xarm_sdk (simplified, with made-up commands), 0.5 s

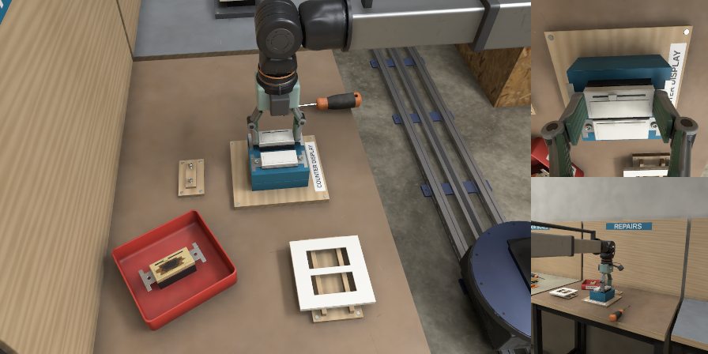R 861 -31 84, 0 0 -100, -100 0 0, 66. Base. Camera 944 572 700, -7 -63 -77, -99 11 0
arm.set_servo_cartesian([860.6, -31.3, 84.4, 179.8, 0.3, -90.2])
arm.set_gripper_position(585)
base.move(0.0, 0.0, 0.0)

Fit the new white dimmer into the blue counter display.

arm.set_servo_cartesian([860.6, -31.3, 73.2, 179.9, 0.3, -90.2])
arm.set_gripper_position(701)
